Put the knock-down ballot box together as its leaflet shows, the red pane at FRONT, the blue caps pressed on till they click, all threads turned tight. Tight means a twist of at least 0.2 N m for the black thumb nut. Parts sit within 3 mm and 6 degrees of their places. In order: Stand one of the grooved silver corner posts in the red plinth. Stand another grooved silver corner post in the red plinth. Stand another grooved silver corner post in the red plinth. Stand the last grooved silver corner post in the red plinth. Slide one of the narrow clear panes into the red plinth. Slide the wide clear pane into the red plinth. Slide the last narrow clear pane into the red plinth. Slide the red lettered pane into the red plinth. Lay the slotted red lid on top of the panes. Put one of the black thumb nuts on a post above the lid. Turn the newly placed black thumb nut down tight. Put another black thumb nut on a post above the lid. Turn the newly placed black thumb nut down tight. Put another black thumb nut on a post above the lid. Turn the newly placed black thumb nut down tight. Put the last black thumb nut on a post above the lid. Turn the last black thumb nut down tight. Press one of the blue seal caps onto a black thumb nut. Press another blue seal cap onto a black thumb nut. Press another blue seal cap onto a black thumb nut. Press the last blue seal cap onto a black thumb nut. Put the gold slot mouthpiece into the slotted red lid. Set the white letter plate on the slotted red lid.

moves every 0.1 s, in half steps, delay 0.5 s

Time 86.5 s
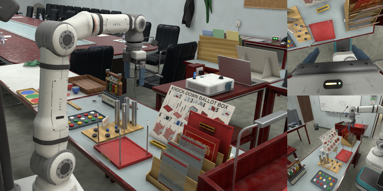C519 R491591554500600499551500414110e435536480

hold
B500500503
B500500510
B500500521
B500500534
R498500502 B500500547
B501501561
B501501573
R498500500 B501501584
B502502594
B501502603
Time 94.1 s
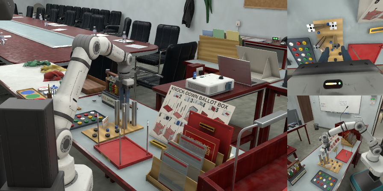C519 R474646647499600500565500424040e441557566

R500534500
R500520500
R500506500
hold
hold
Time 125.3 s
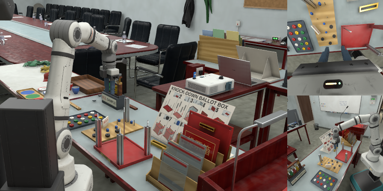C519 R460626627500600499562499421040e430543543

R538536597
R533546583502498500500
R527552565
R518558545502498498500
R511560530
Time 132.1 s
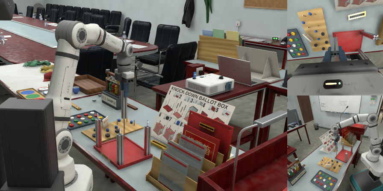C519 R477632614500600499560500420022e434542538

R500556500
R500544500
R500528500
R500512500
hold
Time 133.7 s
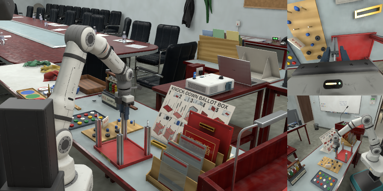C519 R476658614500600499560500420032e439546547

R507444482496526502500
R513448469496530502500
R522452453496534500500
R529454439496536500500
R535460422496534500500
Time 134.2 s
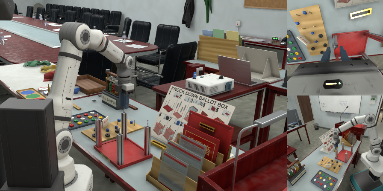C519 R477639614500600499555499416031e435542539

R540468412494532500500
R544474406494530500500
R546482406496528500500
R546486404496526500500
R546492402496524500500
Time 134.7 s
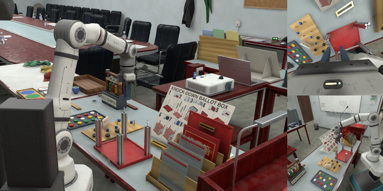C519 R482625602498600496527497404031e433539529

R546494402496522500500
R546498402496520500500
R546500404496520500500
R548502404496520500500
R548504404494520500500
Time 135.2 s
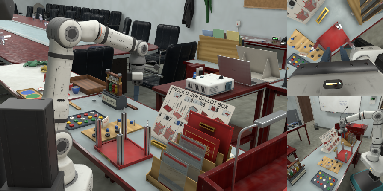C519 R494620576496600493501493400031e430537519

R548508404494522500500
R550512404496524498500
R550514406496524498500
R550518406494526500500
R550526408494530500500
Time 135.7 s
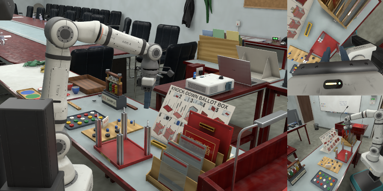C519 R507619550494599492481491402031e431536514

R549534416494534500500
R545540426494534500500
R540546442494534500500
R532548459496532498500
R523550475496530498500
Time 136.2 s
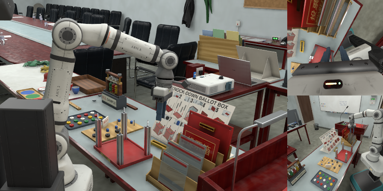C519 R520623525491599490458487410031e439538512

R518552489496528500500
R514552497496522500500
R508550500
R502538502500504500500
hold
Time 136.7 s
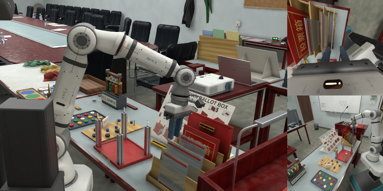C519 R530634509488599490433484428031e452542510

hold
hold
R500500500
R500508500500500500491
R496520498
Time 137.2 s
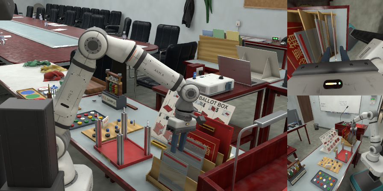C519 R533646508485598489424482438031e459544510

R494528498
R496530498
R496530496
R494530496500502500500
R496522498
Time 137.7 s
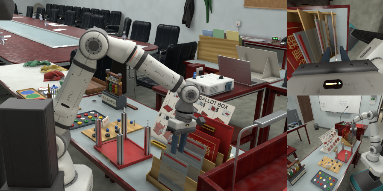C519 R533647508486598489424482438026e460545510

R498510500
hold
R500500500
hold
R500500500500500500478
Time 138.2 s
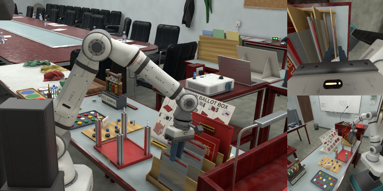C519 R531656507485598490423482439022e462546510

hold
hold
hold
hold
hold
R502488502
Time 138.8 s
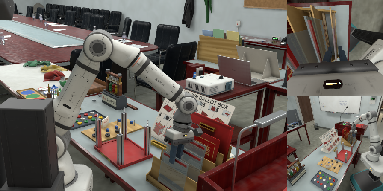C519 R531656507485598490423482439019e462546510

R504466504
R502452502500500498500
R498450498502500494500
R492446492508500490500
R483438487511500486500
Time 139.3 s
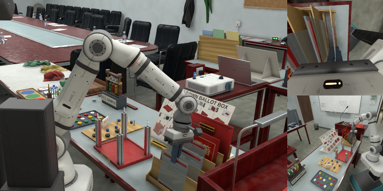C519 R531656507485598490423482439003e462546510

R477430483511496484500
R475424483509488486500
R475428487508478492500
R474436495504470496500
R474446503500466500500
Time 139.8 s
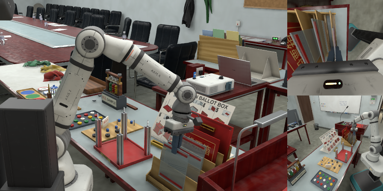C519 R530643507491599493422489438003e450541508

R473450513500464500500
R471454521500462500500
R469456529500462500500
R468458539500464500500
R466462549500464500500
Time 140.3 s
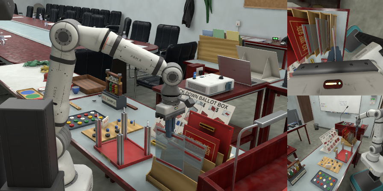C519 R524625504501600500434501424003e433537507

R462466560500464500500
R463468568500464500500
R461470576500464500500
R459474584500464498500
R456478590502464500500
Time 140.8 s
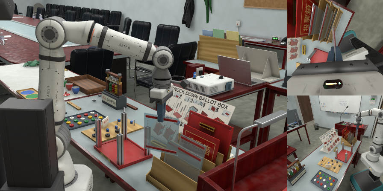C519 R515613511501600500464500407003e422535508

R456480594502466500500
R458484592502466500500
R460488588500464500500
R465494578500464500500
R473502567502464500500
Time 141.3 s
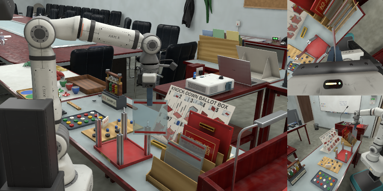C519 R504605532502600500498500400003e413535507

R478510553502464500500
R482514539500464500500
R487522527500466500500
R495530514500472500500
R498526506500480500500
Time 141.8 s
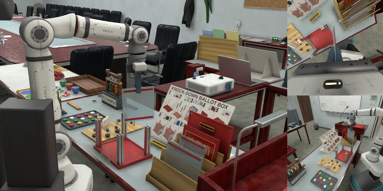C519 R494602554503600500531500405003e413536505

hold
R500502500
hold
hold
R500512500
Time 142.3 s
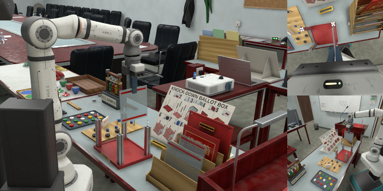C519 R490607562502600501558500418003e415535506

R500528498502500500500
R500538500
R502536500
R502528502
R500520500
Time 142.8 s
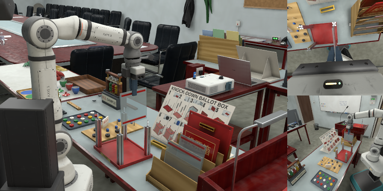C519 R490609562502600501560500420003e415535506

R498512498
R498506498498500502500
R500508500
R502510502498500502500
R500506502498500502500
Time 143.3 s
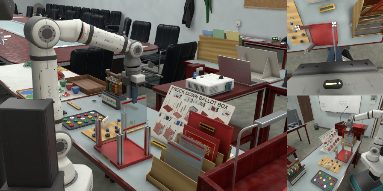C519 R490618562502600502560500420003e416535507

hold
R500500500
hold
R500504500
R502524502498500502500
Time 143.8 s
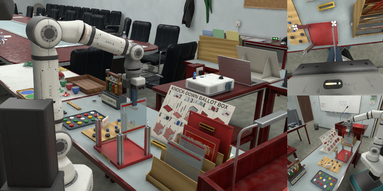C519 R490620562501600501559500420003e418535508

R504546502498500504500
R504560502
R502562502
R500562500
R500562500
R500562500
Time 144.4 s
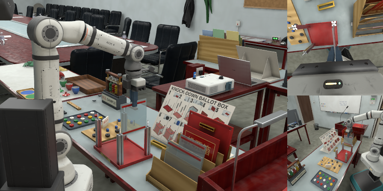C519 R490624563500600500560500420003e420535510

R500562500
R500560500
R500556500
R500542500
R500526500
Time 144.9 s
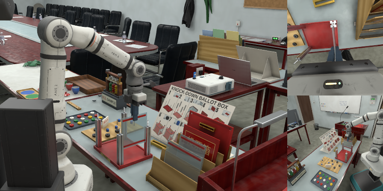C519 R491641563499600500559500420003e427536515

R498510500
hold
hold
hold
R500502500500500500519
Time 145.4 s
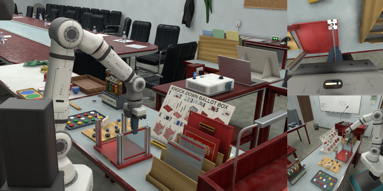C519 R491655563499600500559500420003e434537520

hold
hold
hold
hold
hold
R500482500
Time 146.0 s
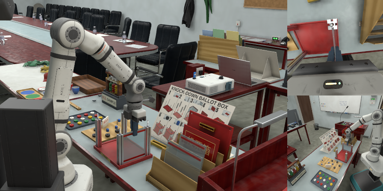C519 R491656563499600499559500420009e434537520

R500452500
R502432498498510500500
R504430494496524500500
R510436490496534500500
R515442481496538500500
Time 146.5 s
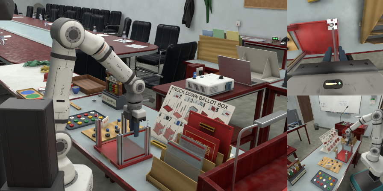C519 R491655563499600499559500420022e433537520

R523448475494538502500
R529454469494538502500
R536460462494538500500
R542466454496538500500
R550474448496538500500
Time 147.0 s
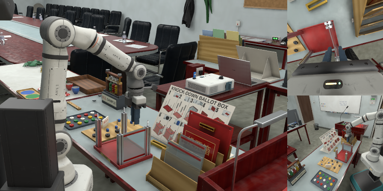C519 R493637560499600497540498408022e426536514

R556480442494538500500
R563484435494536500500
R569490427494536500500
R573496423494536500500
R575502425494536500500
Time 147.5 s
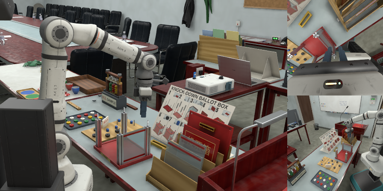C519 R503627549496600494505494400022e428536513

R571508429494538500500
R567514437494538500500
R558518448494538500500
R550524456494538500500
R541530466494536498500
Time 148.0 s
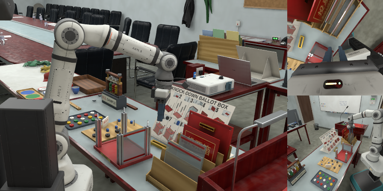C519 R522625530492599491471489405022e440538514

R531534477494534498500
R523536487496532500500
R518540495496532500500
R512544500496524500500
R506544504
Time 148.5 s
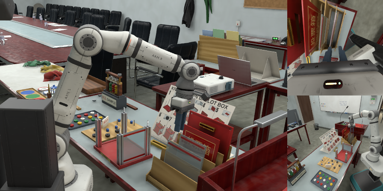C519 R537630517488599489440484422022e456543513

R502540502
R498538498
R494536496
R494534496
R496526498
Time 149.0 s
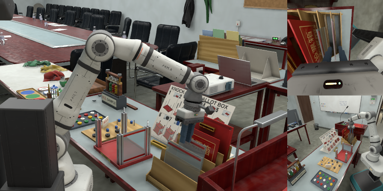C519 R541641515485598489423482438022e464547513

R498512498
hold
R500500500
hold
R500500500500500500478
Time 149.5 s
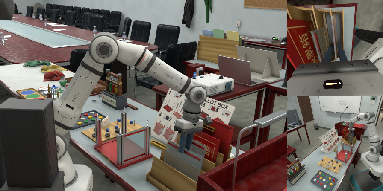C519 R540650515485598489424482438022e467549513

hold
hold
hold
hold
hold
R502488502
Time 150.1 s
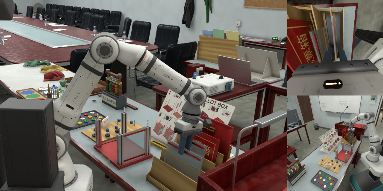C519 R540651514485598489424482438017e467549513

R504464504
R502448502502500496500
R498448498506500494500
R490442492508500490500
R483430485511500484500
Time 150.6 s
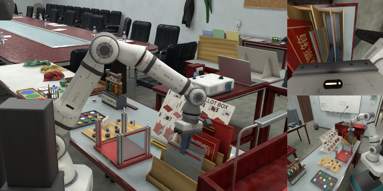C519 R540650515485598489423482438003e467548513

R475422481513500483500
R471422483509502488500
R472428493504502492500
R468434505
R463438524
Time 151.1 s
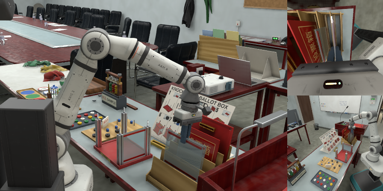C519 R539635513494600495422492437003e455543511

R458438544
R453440564
R449448578500502500500
R450458588
R452466596
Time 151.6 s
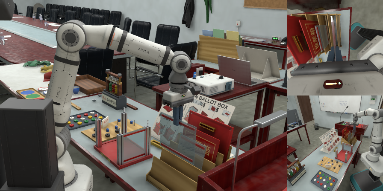C519 R530616513501600499422500438003e439538509

R454470600500500500500
R456476602
R456480602
R456482604
R458486604500502500500
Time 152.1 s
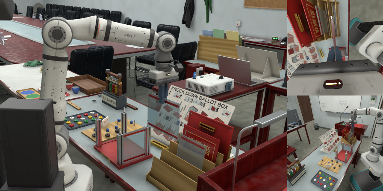C519 R517603534501600499421500439003e427536511

R458490606
R456496606
R456500606
R460508598502502502500
R468518585
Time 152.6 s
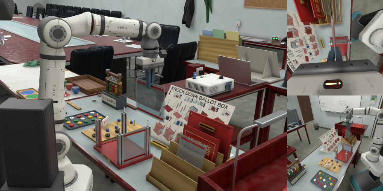C519 R505597562501600497421500439003e425536513

R475526565500502500500
R482530545
R489536526
R495542514
R498536506
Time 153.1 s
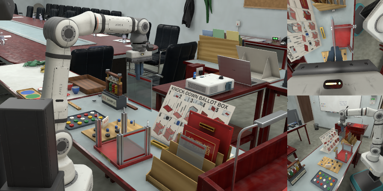C519 R494598588501600497420499440003e429537521

hold
R500502500
hold
hold
R500514500
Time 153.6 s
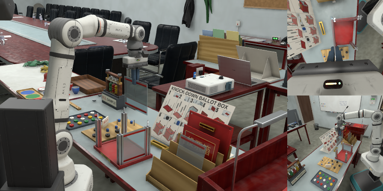C519 R491608595501600497420499441003e431538525

R500528500
R500536500
R502536500
R500530498
R500520498
R498510502
